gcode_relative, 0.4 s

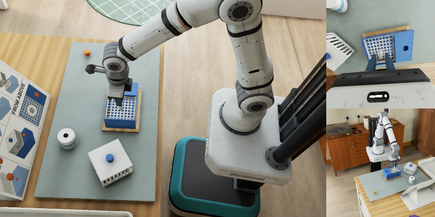R 514 60 940, 0 0 -100, 5 -100 0, 25. Base. Camera 339 610 1816, 2 -53 -85, -99 -15 7

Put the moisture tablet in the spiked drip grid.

G91 G1 X30.3 Y27.3 Z48.1 A0.0 B-0.1 C2.3 S71.0
